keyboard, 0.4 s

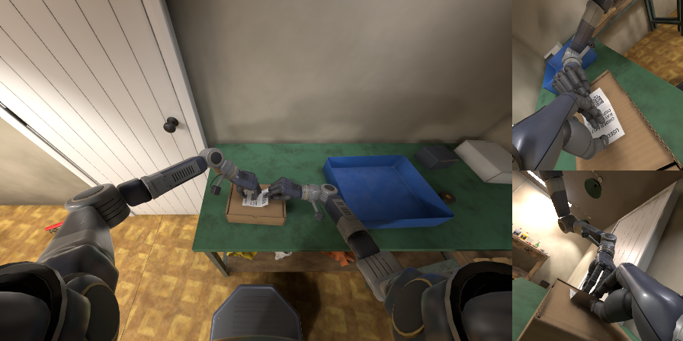R 45 600 366, -83 55 4, -55 -83 11, 0, tips 16 40 124, 17 51 125, 6 45 63, -10 43 56, -22 42 51. L -29 609 371, 3 100 0, -100 3 6, 18, tips 16 -30 124, 24 -63 125, 6 -64 125, -10 -40 66, -22 -39 60. Base. Head 0 50. Camera 703, 0 77 64, 100 0 0

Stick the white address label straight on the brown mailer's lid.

R> thumb -2 -10 2 index -2 10 2 L> thumb -1 0 1
